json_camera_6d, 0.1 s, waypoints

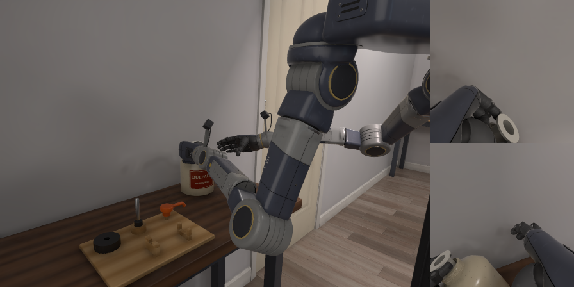R 38 28 1046, -84 47 -27, -41 -21 89, 96, tips 15 -37 106, 21 130 107, 4 130 108, -13 131 104, -31 125 83. L -69 5 992, 23 -10 97, 97 7 -22, 12, tips 15 -27 124, 15 -64 125, 6 -45 62, -10 -43 56, -22 -42 51. Base. Camera 415, 1 -97 -23
{"right": {"position": [0.038, 0.028, 1.046], "rotation": [-0.361, -0.856, -0.371, -0.410, -0.212, 0.887], "gripper": 0.096, "thumb": [0.015, -0.037, 0.106], "index": [0.021, 0.130, 0.107], "middle": [0.004, 0.130, 0.108], "ring": [-0.013, 0.131, 0.104], "little": [-0.031, 0.125, 0.083]}, "left": {"position": [-0.069, 0.005, 0.992], "rotation": [0.043, -0.993, -0.112, 0.972, 0.067, -0.225], "gripper": 0.012, "thumb": [0.015, -0.027, 0.124], "index": [0.015, -0.064, 0.125], "middle": [0.006, -0.045, 0.062], "ring": [-0.010, -0.043, 0.056], "little": [-0.022, -0.042, 0.051]}, "base": [0.000, 0.000, 0.000]}

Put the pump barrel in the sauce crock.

{"right": {"position": [0.038, 0.029, 1.046], "rotation": [-0.363, -0.852, -0.377, -0.411, -0.217, 0.885], "gripper": 0.096, "thumb": [0.015, -0.037, 0.106], "index": [0.021, 0.130, 0.106], "middle": [0.004, 0.130, 0.108], "ring": [-0.013, 0.131, 0.104], "little": [-0.031, 0.125, 0.085]}, "left": {"position": [-0.069, 0.011, 0.994], "rotation": [0.050, -0.993, -0.107, 0.972, 0.073, -0.223], "gripper": 0.000, "thumb": [0.015, -0.030, 0.123], "index": [0.015, -0.060, 0.124], "middle": [0.006, -0.045, 0.062], "ring": [-0.010, -0.043, 0.056], "little": [-0.021, -0.041, 0.051]}, "base": [0.000, 0.000, -0.001]}
